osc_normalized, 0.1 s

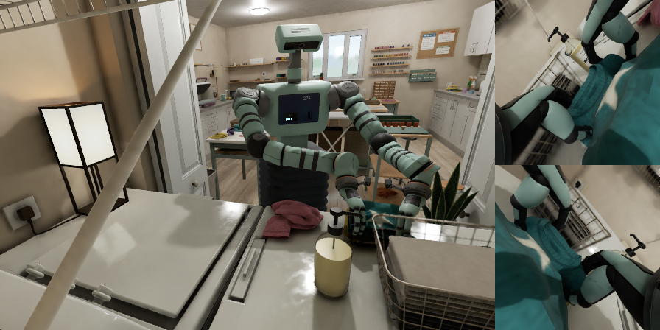R 598 -9 41, 26 -10 -96, 94 -22 27, 33, tips 13 17 104, 18 63 105, 4 63 105. L 654 94 40, 23 -17 -96, -66 69 -28, 33, tips 13 -17 104, 18 -63 105, 3 -62 105. Base. Camera 1133 -371 470, -93 11 -35, 14 99 -6

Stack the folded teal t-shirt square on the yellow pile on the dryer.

[0.009, -0.006, 0.001, -0.012, -0.021, -0.001, -0.02, 0.000, 0.000, 0.000, 0.000, 0.000, 0.000, 0.000, 0.000, 0.000, 0.007, -0.006, 0.005, -0.006, -0.021, -0.003, -0.03, 0.000, 0.000, 0.000, 0.000, 0.000, 0.000, 0.000, 0.000, 0.000, 0.000, 0.000, 0.000]
